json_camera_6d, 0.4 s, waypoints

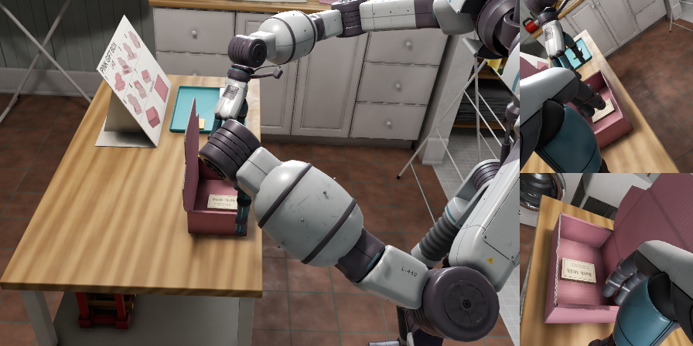R -83 -92 1445, -6 79 61, -47 51 -72, 64, tips 21 16 153, 30 100 154, 6 100 155. L -37 68 1097, -6 79 61, -4 61 -79, 119, tips 21 14 152, 30 -129 154, 6 -130 155. Base. Camera 1772, 6 -79 -61
{"right": {"position": [-0.083, -0.092, 1.445], "rotation": [0.880, 0.329, -0.344, -0.472, 0.514, -0.716], "gripper": 0.064, "thumb": [0.021, 0.016, 0.153], "index": [0.030, 0.100, 0.154], "middle": [0.006, 0.100, 0.155]}, "left": {"position": [-0.037, 0.068, 1.097], "rotation": [0.998, 0.067, 0.005, -0.037, 0.609, -0.792], "gripper": 0.119, "thumb": [0.021, 0.014, 0.152], "index": [0.030, -0.129, 0.154], "middle": [0.006, -0.130, 0.155]}, "base": [0.000, 0.000, 0.000]}

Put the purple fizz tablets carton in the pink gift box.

{"right": {"position": [-0.086, -0.187, 1.573], "rotation": [0.592, 0.520, -0.615, -0.804, 0.325, -0.498], "gripper": 0.065, "thumb": [0.021, 0.015, 0.153], "index": [0.030, 0.100, 0.155], "middle": [0.006, 0.100, 0.155]}, "left": {"position": [-0.037, 0.068, 1.097], "rotation": [0.998, 0.067, 0.005, -0.037, 0.608, -0.793], "gripper": 0.119, "thumb": [0.021, 0.014, 0.152], "index": [0.030, -0.130, 0.153], "middle": [0.006, -0.131, 0.155]}, "base": [0.000, 0.000, 0.000]}
